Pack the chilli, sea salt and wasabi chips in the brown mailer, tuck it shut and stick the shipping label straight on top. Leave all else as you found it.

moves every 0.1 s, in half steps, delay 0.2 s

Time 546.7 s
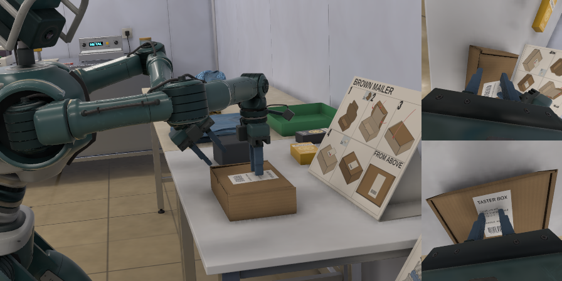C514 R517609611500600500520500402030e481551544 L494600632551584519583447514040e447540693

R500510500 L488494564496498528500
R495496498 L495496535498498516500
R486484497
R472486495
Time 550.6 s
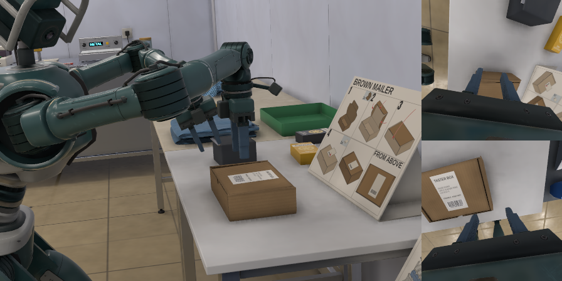C514 R507587576500600500520500402060e473540509 L491598647532594516593466516040e438540704

done
